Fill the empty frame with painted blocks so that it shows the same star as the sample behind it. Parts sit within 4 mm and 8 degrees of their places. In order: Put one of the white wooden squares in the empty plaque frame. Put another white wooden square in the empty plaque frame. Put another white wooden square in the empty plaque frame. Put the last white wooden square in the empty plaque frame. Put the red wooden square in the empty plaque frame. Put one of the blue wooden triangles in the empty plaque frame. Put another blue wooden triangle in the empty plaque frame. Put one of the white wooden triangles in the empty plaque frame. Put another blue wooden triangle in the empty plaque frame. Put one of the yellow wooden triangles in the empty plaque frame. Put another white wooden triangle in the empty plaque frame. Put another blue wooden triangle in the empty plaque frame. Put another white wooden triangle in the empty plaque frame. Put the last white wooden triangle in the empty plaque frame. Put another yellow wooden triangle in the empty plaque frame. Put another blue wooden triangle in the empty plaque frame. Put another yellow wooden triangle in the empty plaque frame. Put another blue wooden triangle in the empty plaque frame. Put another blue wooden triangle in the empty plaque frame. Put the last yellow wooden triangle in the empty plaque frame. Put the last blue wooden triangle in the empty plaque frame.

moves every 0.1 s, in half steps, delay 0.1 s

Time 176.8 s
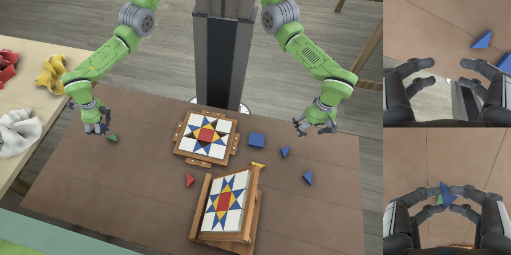C557 R405712389499600500515501599011t518484630i518511631m482511631r482488632e447639454 L599708379500600500401500487039t518527631i518472631m482472630r482528631e567638450

R614494494500508497500
R614498494502508499500
R612498495502508499500
R612500495500508497500
R612500495499508498500
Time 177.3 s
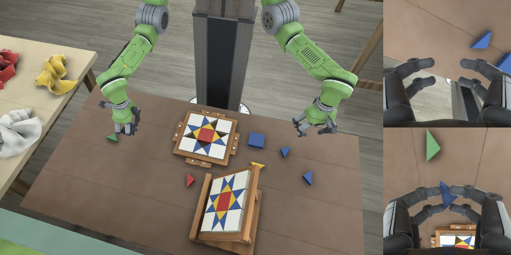C557 R435710387499600500522500598011t518484630i518511631m482511631r482488632e459643460 L598708379500600500401500487039t518527631i518472631m482472630r482528631e567638449

R612502495499508498500
R612502495500508497500
R610504494500508497500
R610506494499508498500t501505498r500512493
R608512496499508498500
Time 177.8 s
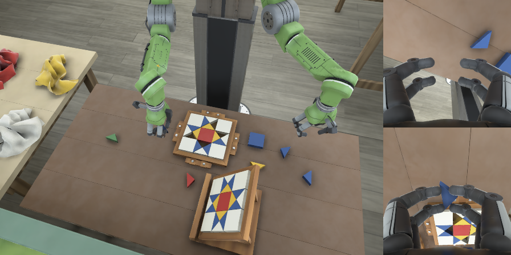C557 R465711385499600500529500596011t518484630i518511631m482511631r482488632e466644462 L599708379500600500401500487039t518527631i518472631m482472630r482528631e567638449

R596516497499508498500
R579518497500506497500
R552522497500504497500
R529520499
R511512502
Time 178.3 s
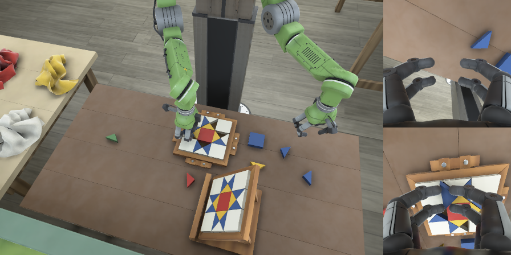C557 R488715383499600501535500594011t519484631i518511631m482511631r482487632e472644458 L599708379500600500401500487039t518527631i518472631m482472630r482528631e567638450

hold
hold
hold
hold
hold
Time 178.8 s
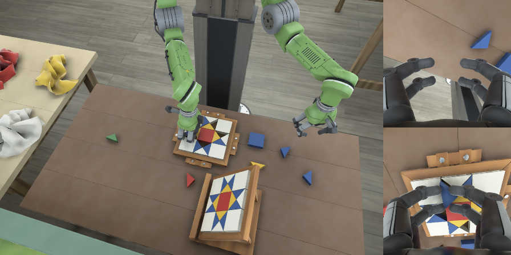C557 R489717383500600500535500594011t519484631i518511631m482511631r482487632e473645458 L599708379500600500401500487039t518527631i518472631m482472630r482528631e567638450

hold
R496498501
Ri499490495r499513492
hold
R500500503
hold
R500502503
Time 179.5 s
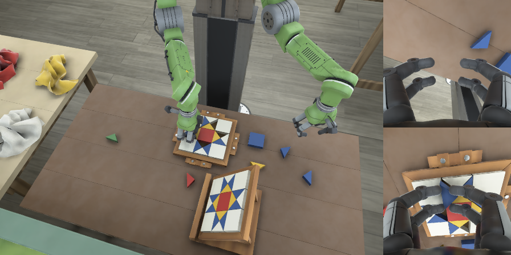C557 R489717383500600500535500594011t519484631i518511631m482511631r482487632e473645458 L599708379500600500401500487039t518527631i518472631m482472630r482528631e567638449

R500504503
R500508503
R500510503
R500510503
R500510503
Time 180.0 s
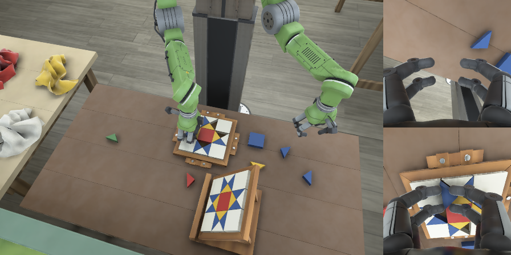C557 R489719383500600500535500594011t519484631i518511631m482511631r482488632e473645458 L599708379500600500401500487039t518527631i518472631m482472630r482528631e567638449

R501508502500498500500
R500508500
R498506501
hold
hold
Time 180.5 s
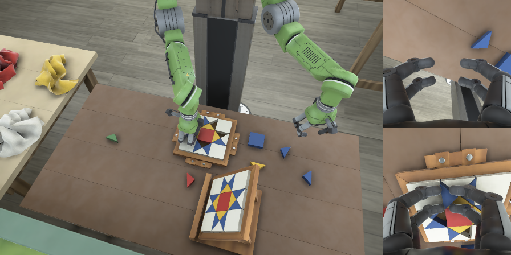C557 R489721383500600501534499594011t519484631i518511631m482511631r482488632e473645457 L599708379500600500401500487039t518527631i518472631m482472630r482528631e567638449

hold
R500500503t500502499i500495497m500495497r500507496 L497500482500506500500
R500502503t500499500i500499500m500499500r500501500 L495502456500512500500
Ri500501500m500501500r500499500 L495506425500520500500
Rt500498500i500502500m500502500r500498500 L494508403500526500500
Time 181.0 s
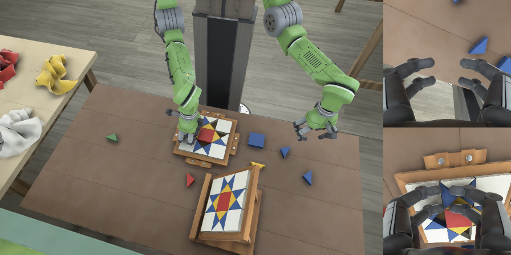C557 R489722383500600500534500594011t519484631i518511631m482511631r482487632e473645457 L598708375500600500400500491039t518527631i518472631m482472630r482528631e568638445

Rt500497500i500503500m500503500r500497500 L493506391500530500500
R498496501t500497500i500504500m500504500r500496500 L493504391497530500500
R491484504t500497500i500507500m500507500r500492500 L492508404497528500500
R477470509t500499499m500506499r500494499 L492514421497522500500
R450462519i500504499r500497499 L494520450497516500500
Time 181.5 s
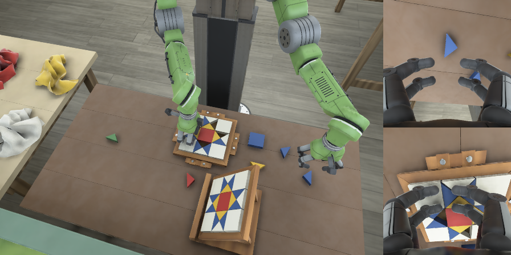C557 R488720383500600500534500594021t519480631i518517631m482516631r482482632e473645458 L596712346500600501402500518039t518527631i518472631m482472630r482528631e574633420

R424464528 L496520478497510500500
R406474534500500500500t500501501 L498512497
R400484536t500501501r500501500
R399486534
R402482532
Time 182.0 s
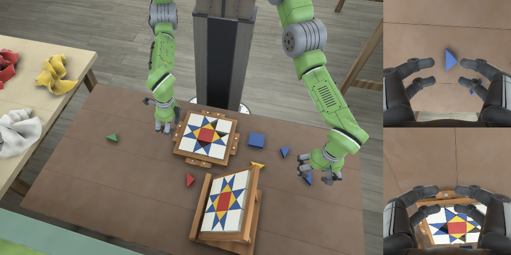C557 R467713390500600500534500594022t519481631i518519630m482519631r482480631e467646467 L596715341500600500403500524039t518527631i518472631m482472630r482528631e576630412

R412484529
R426490524
R452502515
R475512510
R490512507
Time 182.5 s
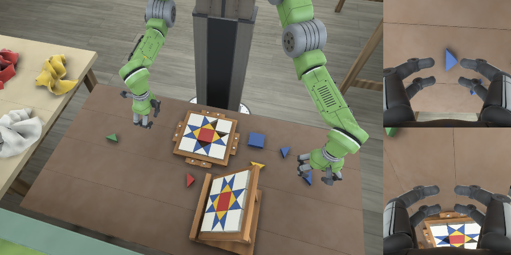C557 R449710396501600500534500594022t519481631i518519630m482519631r482481631e464646472 L596716341500600500403500524039t518527631i518472631m482472630r482528631e576630412

hold
hold
hold
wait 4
L495514504500502500500t500495500i500505500m500505500r500495500
L491530504
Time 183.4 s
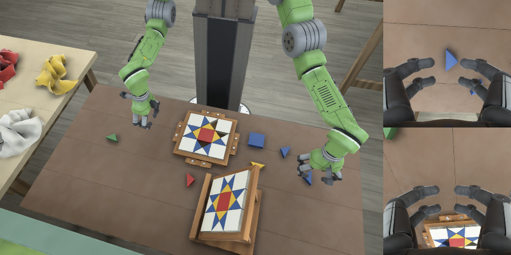C557 R448712396500600500534500594022t519481631i518519630m482519631r482481631e464646472 L596716341500600500403500524039t518527631i518472631m482472630r482528631e576630412

L492538506i500505500m500505500r500495500
L497536502t500498500i500505500m500505500r500495500
L500526503i500505500m500505500r500495500
L500512503t500498500i500505500m500505500r500495500
L500502503t500497500i500505500m500505500r500495500
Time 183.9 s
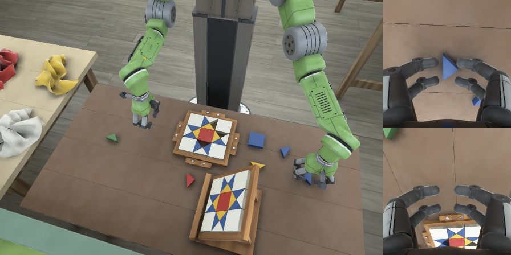C557 R448712396500600500534500594022t519481631i518519630m482519631r482481631e464646472 L595724341500600501403500525027t518522631i518479631m482479630r482521631e576631409

L500500503t500496500i500505500m500505500r500495500
Lt500496500i500505500m500505500r500495500
Lt500496500i500505500m500505500r500495500
Lt500496500i500505500m500505500r500495500
Lt500496500i500505500m500505500r500495500
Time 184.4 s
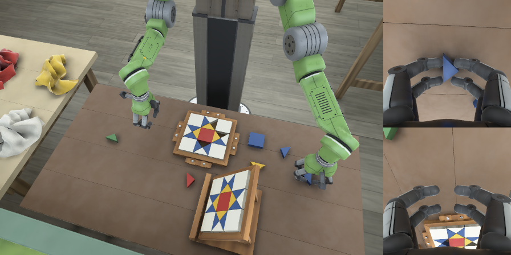C557 R448712396500600500534500594022t519481631i518519630m482519631r482481631e464646472 L595725341500600500403500525015t518517631i518486631m482486630r482514631e576631409

Lt500496500i500505500m500502500r500498500
Lt500495500i500499500m500499500r500500499
Lt500498498i500504497m500504497r500495497
Lt500496496i500508495m500508495r500492495
hold
hold
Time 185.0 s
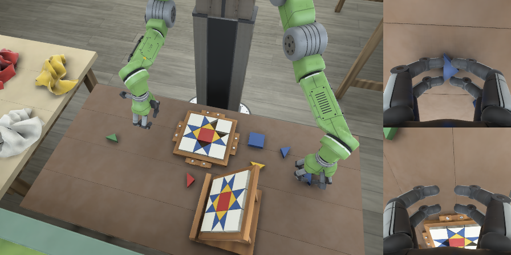C557 R448712396500600500534500594022t519481631i518519630m482519631r482481631e464646472 L595725341500600500403500525009t518514631i518488631m482488631r482512631e576631409

L498480504500498500500m500508496
L492462506500492500500r500492497
L476452515500480500500r500492496
L458454528500470500500i500509495m500509495r500491495
L446462534500464500500t500495497i500510495m500510495r500489495
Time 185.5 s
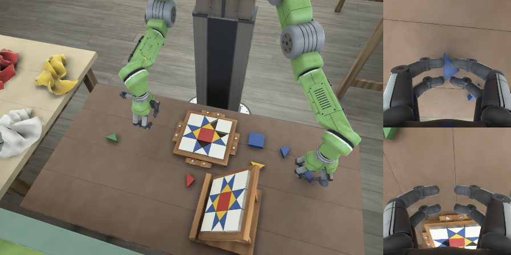C557 R448712396500600500534500594022t519481631i518519630m482519631r482481631e464646472 L593719342500600500402500518009t519514631i518489631m482488631r482513631e574632413

L437470539500462500500m500510494r500489494
L433478541500462500500
L433484541501460502500t500494496
L432490539501460502500
L432494539501462502500
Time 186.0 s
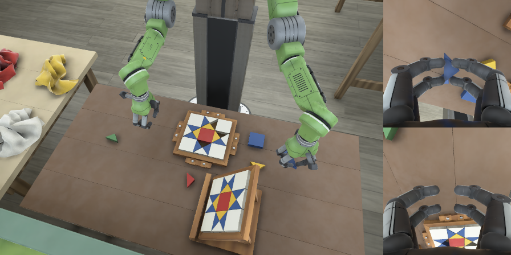C557 R448712396500600500534500594022t519481631i518519630m482519631r482481631e464646472 L577712352500600499401500484009t519514631i518489631m482489631r482513631e567637428

L432496542501462502500
L432498542501462502500
L433500541500462500500
L433500541501462502500
L432498542501462502500
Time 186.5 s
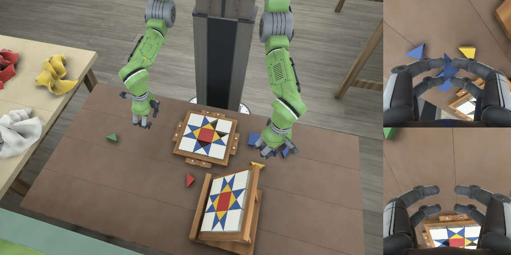C557 R448712396500600500534500594022t519481631i518519630m482519631r482481631e464646472 L559711362500600499413500451009t519514631i518489631m482489631r482513631e562640440

L433500541501462502500
L433500541501462502500
L433502541501462502500
L433502541500462500500
L433504541500462500500
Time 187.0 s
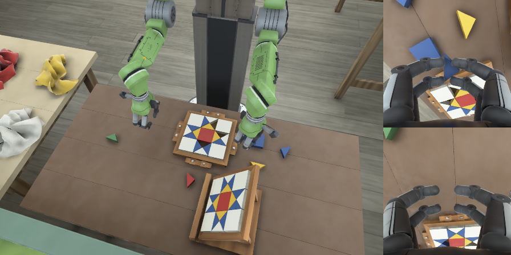C557 R448712396500600500534500594022t519481631i518519630m482519631r482481631e464646472 L541711373500600500435500424009t519514631i518489631m482489631r482513631e559642448

L433506541501462502500
L435510540501462502500
L444514536501466502500
L454518529500472503500
L470520520500480503500
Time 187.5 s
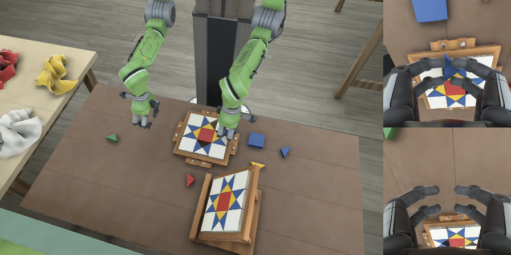C557 R448712396500600500534500594022t519481631i518519630m482519631r482481631e464646472 L524713383501600500465500407009t519514631i518489631m482489631r482513631e558644452

L485516511501488502500
L494510505t499496497i500509495m500508495r500490494
Lt499497498i500507496m500507496r500492496
hold
hold
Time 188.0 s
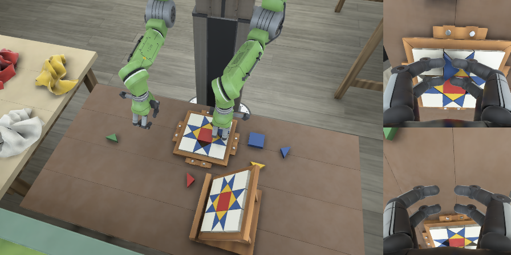C557 R448712396500600500534500594022t519481631i518519630m482519631r482481631e464646472 L519717386500600500474500403010t518515631i518489631m482489631r482513631e558645452

hold
hold
L504500502
hold
hold
hold
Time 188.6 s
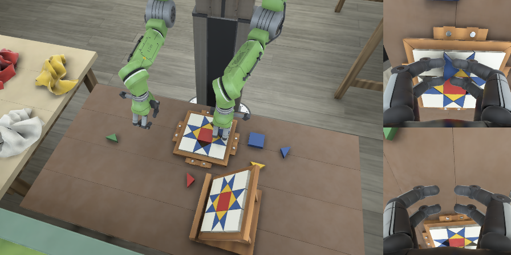C557 R448712396500600500534500594022t519481631i518519630m482519631r482481631e464646472 L520717386500600501474500403010t518515631i518489631m482489631r482513631e558645452

L500500503
L498504504
L498508504
L500510503
L500508503
L500508503
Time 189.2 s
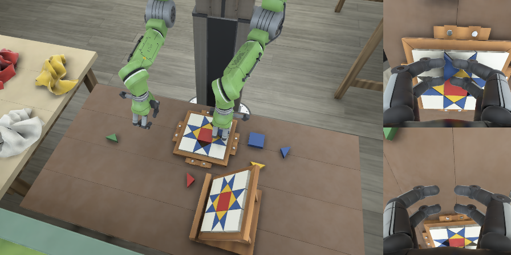C557 R448712396500600500534500594022t519481631i518519630m482519631r482481631e464646472 L519719386500600501474501403010t518515631i518489631m482489631r482513631e558646452

L500510503
L500510503
L500506503
L501502502
hold
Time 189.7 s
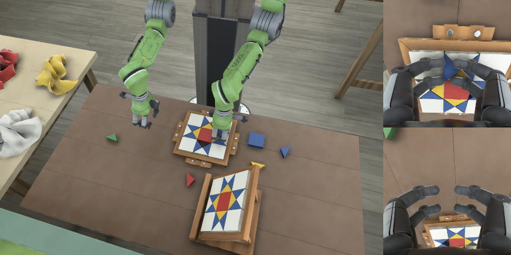C557 R448712396500600500534500594022t519481631i518519630m482519631r482481631e464646472 L519721386500600501474500403010t518515631i518489631m482489631r482513631e558646452

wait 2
L501500502t500498499i500503499m500503499r500495498
Lt500500501i500501500m500501500r500499500
Lt500501500i500499500m500499500r500501500
L500500503t500502500i500498500m500498500r500502500
Lt500503500i500497500m500497500r500503500
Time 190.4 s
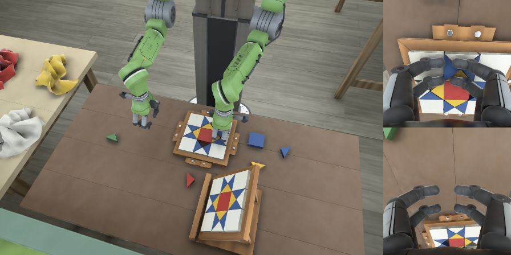C557 R448712396500600500534500594022t519481631i518519630m482519631r482481631e464646472 L519722386500600501474500403010t518515632i518489631m482489631r482513632e558646452

L503496500t500506500i500492500m500492500r500507500
L508484494t500511501i500487500m500488500r500511500
L517472483497502500500t500511500i500486499m500487499r500512499
L538470460t500507500i500490500m500490500
L559474442
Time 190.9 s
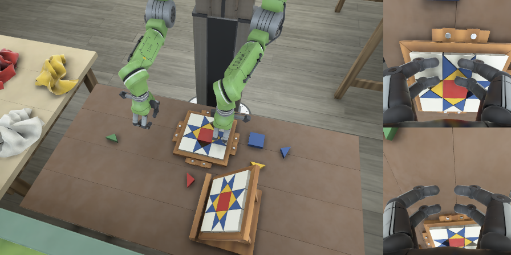C557 R448712396500600500534500594022t519481631i518519630m482519631r482481631e464646472 L521719384500600500474500404033t518526632i518477631m482478631r482523631e558646452

L573482427m500498500
L575488423502502499500t500499499
L577490422
L575488423
L568490433
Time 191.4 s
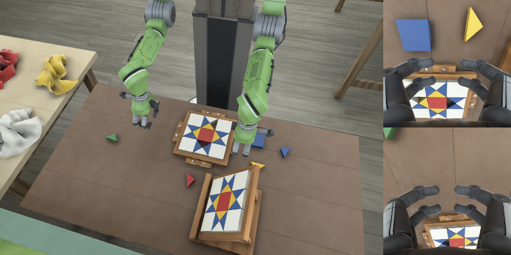C557 R448712396500600500534500594022t519481631i518519630m482519631r482481631e464646472 L539714366499600501472500404040t518528631i518472631m482473631r482528631e557643440

L556494444
L537504466
L518512484
L506510495
L500504500
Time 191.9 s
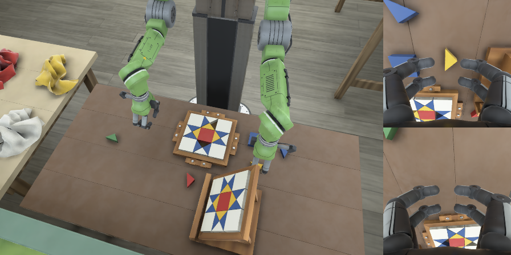C557 R448712396500600500534500594022t519481631i518519630m482519631r482481631e464646472 L551715353500600501472501404040t518528631i518472631m482473631r482528631e559641429

hold
hold
hold
hold
L498514501t500495500i500505500m500505500r500495500
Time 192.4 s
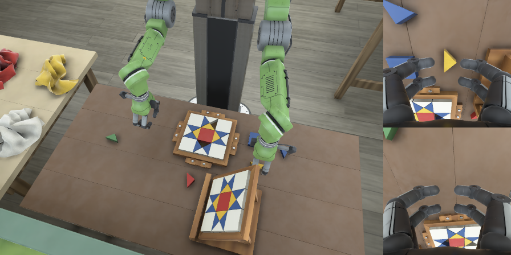C557 R448712396500600500534500594022t519481631i518519630m482519631r482481631e464646472 L551716353500600500472500404040t518528631i518472631m482473631r482528631e559641429

L497530502
L497540502i500505500m500505500r500495500
L498538501t500498500i500505500m500505500r500495500
L500526503t500498500i500505500m500505500r500495500
L500512503i500505500m500505500r500495500
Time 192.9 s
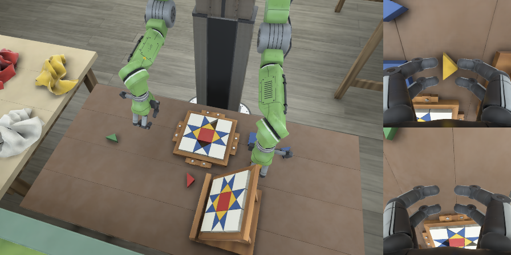C557 R448712396500600500534500594022t519481631i518519630m482519631r482481631e464646472 L551723353500600501472501404029t518523631i518478631m482478630r482522631e559642427

Lt500497500i500505500m500505500r500495500
Lt500496500i500505500m500505500r500495500
Li500505500m500505500r500495500
L501500502t500496500i500505500m500505500r500495500
Lt500496500i500505500m500505500r500495500
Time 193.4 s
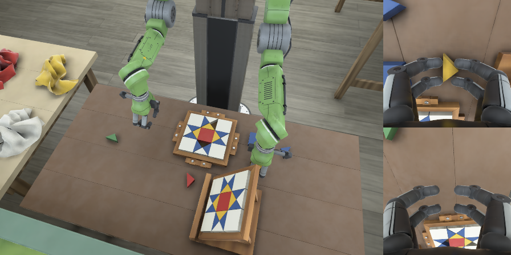C557 R448712396500600500534500594022t519481631i518519630m482519631r482481631e464646472 L551725353500600500472500404016t518518631i518486631m482486631r482514631e559642427

Lt500496500i500505500m500505500r500495500
Lt500496500i500501500m500501500r500499500
Lt500496500m500500499r500500499
Lt500499499i500504498m500504498r500496498
Lt500497497i500508496m500508496r500492496
Li500509495m500509496
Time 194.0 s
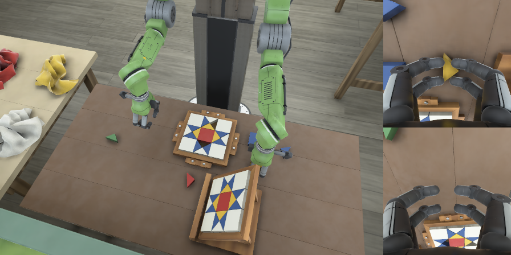C557 R448712396500600500534500594022t519481631i518519630m482519631r482481631e464646472 L551725353500600500472500404010t518514631i518488631m482488631r482513631e559642427

Lm500508496
L500496503r500491496
L498480504t500496497
L492460506m500508495r500490495
L469448515
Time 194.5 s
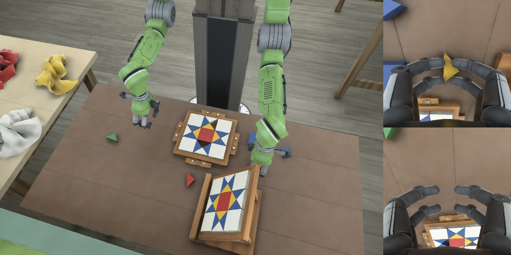C557 R448712396500600500534500594022t519481631i518519630m482519631r482481631e464646472 L551724353500600500472500404010t518514631i518489631m482488631r482513632e559642428

L441448528t500495497i500509496m500509495
L418460540t500494496i500510495m500510494r500488494
L404476545500498500500
L400490546
L398498547501498502500
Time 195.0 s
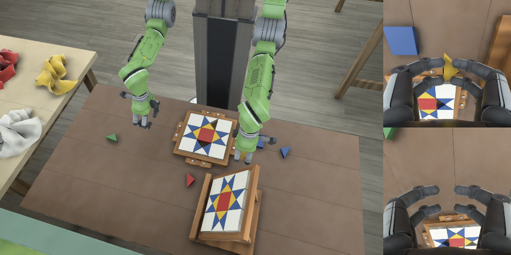C557 R448712397500600500534500594022t519481631i518519630m482519631r482481631e464646472 L535713360501600499473499404010t518514631i518489631m482488631r482513632e555642435

L400500546
L402502546
L412506542
L427512536501498502500
L453518524
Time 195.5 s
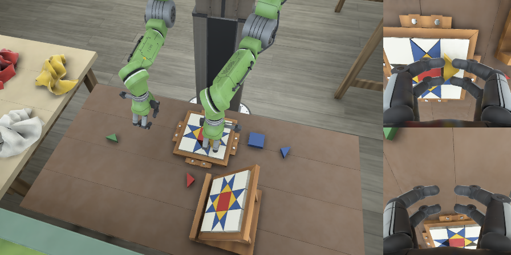C557 R448712396500600500534500594022t519481631i518519630m482519631r482481631e464646472 L509713372501600499474500403010t518514631i518489631m482488631r482513632e549643438

L477520512
L493514507
hold
hold
L501500502
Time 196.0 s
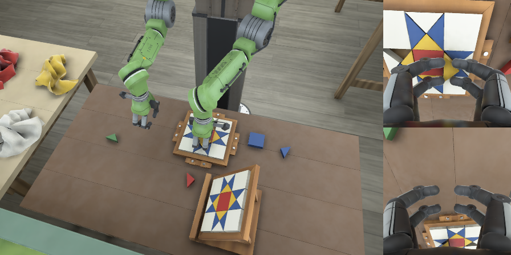C557 R448712396500600500534500594022t519481631i518519630m482519631r482481631e464646472 L502717375500600500475500403010t518514631i518489631m482488631r482513632e546643437

L500502503
L500506503500502500500
L500508503
L500510503
L501510502
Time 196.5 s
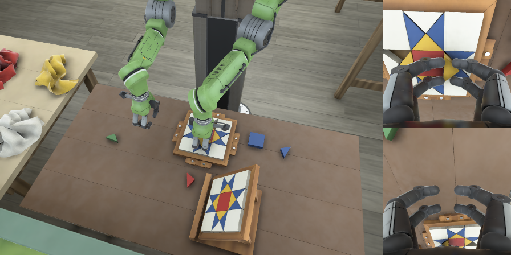C557 R448712396500600500534500594022t519481631i518519630m482519631r482481631e464646472 L502718376500600500474500403010t518514631i518489631m482488631r482513632e546643437

L501510502
L501510502
L501508502
L501504502
L501500502498500501500
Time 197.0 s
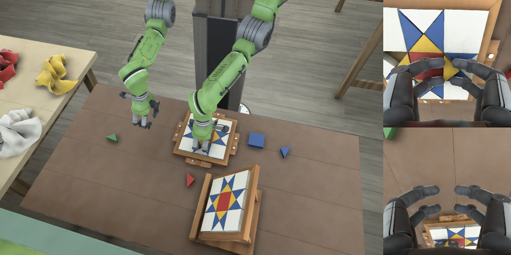C557 R448712396500600500534500594022t519481631i518519630m482519631r482481631e464646472 L502721376500600500474500403010t518514631i518489631m482488631r482513632e546644437

hold
hold
L501500502t500495497i500507497m500508496r500491495
L501502502t500498499i500503499m500503499r500497499
Lt500501500i500499500m500499500r500501500
